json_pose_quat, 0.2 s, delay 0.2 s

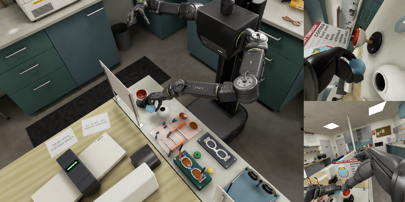R 439 -224 358, 34 84 -42, 90 -17 39, 81, tips 13 -10 103, 18 89 104, 3 90 105, -11 90 102, -24 88 86. L 616 47 64, 58 4 -81, -47 83 -29, 46, tips 13 -10 104, 20 -69 105, 5 -70 105, -9 -35 47, -18 -35 43. Base. Camera 924 672 1021, -28 -54 -79, -79 59 -13
{"right": {"position": [0.439, -0.224, 0.358], "rotation": [0.193, -0.577, -0.615, -0.502], "gripper": 0.081, "thumb": [0.013, -0.010, 0.103], "index": [0.018, 0.089, 0.104], "middle": [0.003, 0.090, 0.105], "ring": [-0.011, 0.090, 0.102], "little": [-0.024, 0.088, 0.086]}, "left": {"position": [0.616, 0.047, 0.064], "rotation": [0.300, -0.279, 0.910, -0.069], "gripper": 0.046, "thumb": [0.013, -0.010, 0.104], "index": [0.020, -0.069, 0.105], "middle": [0.005, -0.070, 0.105], "ring": [-0.009, -0.035, 0.047], "little": [-0.018, -0.035, 0.043]}, "base": [0.000, 0.000, 0.000]}

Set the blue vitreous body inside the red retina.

{"left": {"position": [0.621, 0.047, 0.070], "rotation": [0.214, -0.408, 0.875, -0.146], "gripper": 0.032, "thumb": [0.013, -0.023, 0.103], "index": [0.020, -0.064, 0.105], "middle": [0.005, -0.063, 0.104], "ring": [-0.008, -0.035, 0.047], "little": [-0.018, -0.034, 0.043]}}
